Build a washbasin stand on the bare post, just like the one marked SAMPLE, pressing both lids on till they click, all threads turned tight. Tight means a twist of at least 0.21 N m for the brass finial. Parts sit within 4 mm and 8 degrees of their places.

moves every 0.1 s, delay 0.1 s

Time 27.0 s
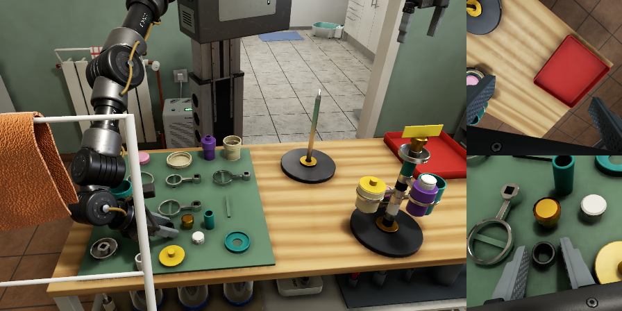C536 R461658394558571539556500417037e432574435 L621567478500600500587500549110e625485539

hold
hold
hold
hold
R500489500
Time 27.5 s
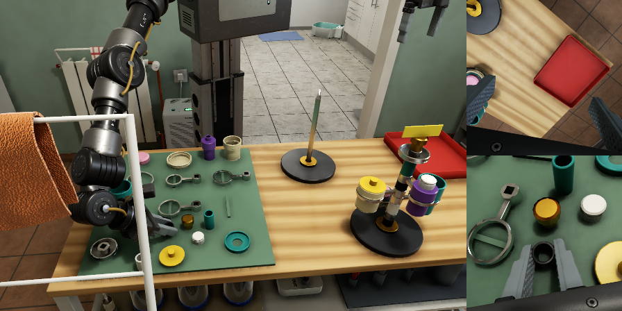C536 R461658394558571539556500417023e432574435 L621567478500600500587500549110e625485539

R502477501
R507463505
R514458512
R524454518
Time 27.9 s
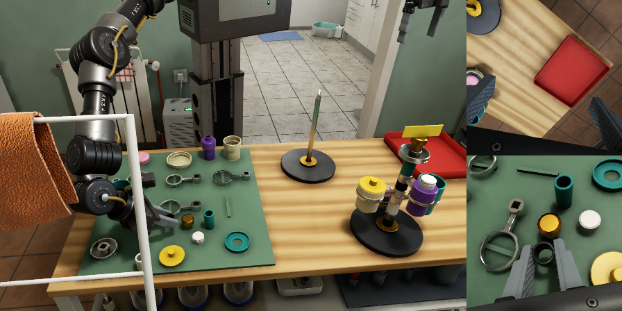C536 R462651394558571539556500417023e426563432 L621567478500600500587500549110e625486539

R532454523
R537456526
R540459528e485469503
R542463529e488480503
